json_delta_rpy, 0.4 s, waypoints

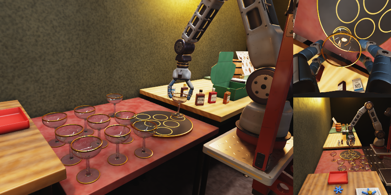R 720 -33 141, -1 1 -100, 82 57 0, 73, tips 19 -46 147, 18 43 147, -18 44 147, -18 -47 146. Camera 100 741 412, 72 -63 -28, -65 -76 5

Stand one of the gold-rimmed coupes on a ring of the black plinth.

{"arm": {"position": {"x": -0.1, "y": -1.1, "z": -3.6}, "rotation": {"roll": -0.2, "pitch": 0.0, "yaw": 0.0}, "grip": 0.46, "thumb": {"thumb_x": -0.3, "thumb_y": 11.4, "thumb_z": -0.8}, "index": {"index_x": 0.0, "index_y": -20.0, "index_z": -2.9}, "middle": {"middle_x": 0.0, "middle_y": -20.4, "middle_z": -2.8}, "ring": {"ring_x": 0.0, "ring_y": 23.8, "ring_z": -2.9}}}
